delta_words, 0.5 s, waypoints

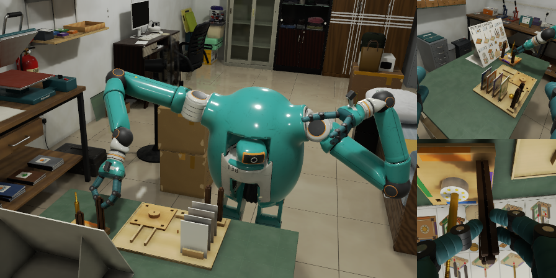R -325 748 1146, -21 74 -64, 95 -1 -32, 9, tips 0 -13 143, 12 11 146, -12 15 146. L 360 459 1158, -90 29 -33, -35 -3 94, 126, tips 0 75 145, 12 -74 147, -12 -74 147. Base. Camera 873, 2 40 92, 100 -4 0

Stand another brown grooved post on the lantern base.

R left 1 up 2 away 1 tipaway 1 open 6t500496500i500503500m500503500 L up 1 B500500500
